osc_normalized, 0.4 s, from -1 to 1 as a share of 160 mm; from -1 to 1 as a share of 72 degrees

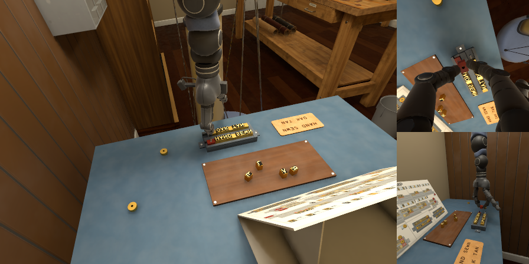R 158 -715 90, 0 0 -100, -11 99 0, 64, tips 0 -16 177, 15 15 179, -15 125 156. Base. Camera 353 -1179 528, -34 65 -68, 92 38 -10

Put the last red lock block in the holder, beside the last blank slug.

[-0.004, 0.142, -0.074, 0.002, 0.003, 0.017, 0.35, 0.000, 0.000, 0.000, 0.000, 0.000, 0.000, 0.000, 0.000, 0.000, 0.000, 0.000, 0.000]
